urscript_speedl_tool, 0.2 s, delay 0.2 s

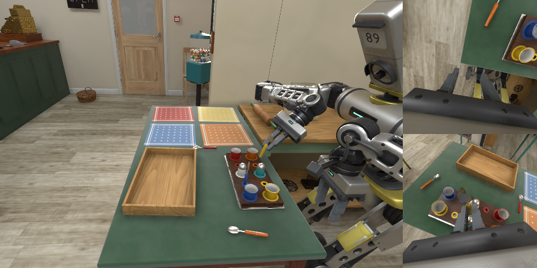R 251 381 662, -70 68 -22, -54 -31 78, 10. L 334 404 402, 0 100 0, -8 0 100, 50. Base. Camera 543, 2 46 89, 100 -4 0

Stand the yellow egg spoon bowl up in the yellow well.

speedl(in_tool([0.008, -0.064, 0.005, -0.04, 0.01, 0.71]), a=5) # right
rq_move(241) # right
speedl(in_tool([0.000, 0.000, 0.000, 0.00, 0.00, 0.00]), a=5) # left
rq_move(140) # left
set_base([0.000, 0.000, 0.00])
